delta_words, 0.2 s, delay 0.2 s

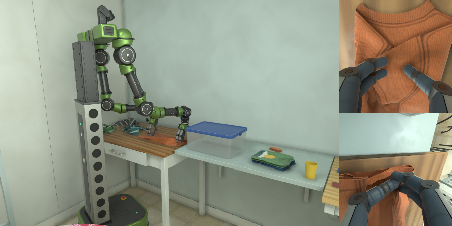R 59 591 1815, -35 85 -40, -39 -52 -76, 0, tips 0 -3 141, 12 2 143, -12 7 145. L -168 593 2040, -17 97 -20, 64 26 72, 25, tips 0 22 146, 12 -21 147, -12 -21 147. Base. Camera 1400, 0 20 98, 100 2 0

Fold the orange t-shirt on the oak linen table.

R right 1 down 5 tipnear 1t500514491i500489494m500484492 L down 3 tipaway 0 open 1t500501500i500500500m500500500 B500500500
